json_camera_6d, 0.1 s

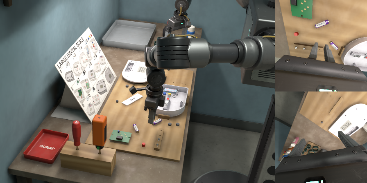R 195 -275 1838, -14 78 62, -79 29 -54, 110. L 59 112 1438, -5 84 54, 27 -51 82, 22. Base. Camera 936, 5 -84 -53
{"right": {"position": [0.195, -0.275, 1.838], "rotation": [0.599, 0.560, -0.573, -0.790, 0.292, -0.540], "gripper": 0.110}, "left": {"position": [0.059, 0.112, 1.438], "rotation": [-0.961, -0.186, 0.204, 0.271, -0.507, 0.818], "gripper": 0.022}, "base": [0.000, 0.000, 0.000]}

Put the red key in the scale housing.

{"right": {"position": [0.195, -0.275, 1.838], "rotation": [0.598, 0.560, -0.573, -0.790, 0.292, -0.539], "gripper": 0.110}, "left": {"position": [0.044, 0.147, 1.401], "rotation": [-0.967, -0.175, 0.188, 0.252, -0.503, 0.827], "gripper": 0.022}, "base": [0.000, 0.000, 0.000]}
